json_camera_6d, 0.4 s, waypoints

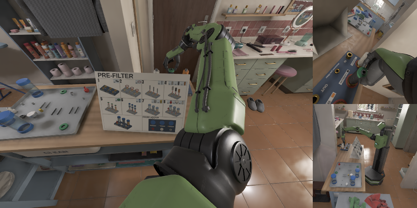R 100 -236 697, 1 69 72, -100 0 1, 33, tips 14 22 125, 23 70 125, 6 70 125, -10 43 56. Base. Head -49 48. Camera 514, 0 -66 -75
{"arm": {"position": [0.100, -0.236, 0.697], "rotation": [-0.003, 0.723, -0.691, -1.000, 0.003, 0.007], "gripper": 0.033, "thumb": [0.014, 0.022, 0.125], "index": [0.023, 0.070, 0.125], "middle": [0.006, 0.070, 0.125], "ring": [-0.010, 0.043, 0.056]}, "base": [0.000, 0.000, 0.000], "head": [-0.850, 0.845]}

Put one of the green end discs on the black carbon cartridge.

{"arm": {"position": [0.100, -0.236, 0.697], "rotation": [0.007, 0.722, -0.692, -1.000, 0.009, 0.000], "gripper": 0.048, "thumb": [0.014, 0.013, 0.125], "index": [0.024, 0.079, 0.125], "middle": [0.006, 0.079, 0.125], "ring": [-0.010, 0.042, 0.058]}, "base": [0.000, 0.000, -0.001], "head": [-0.849, 0.845]}
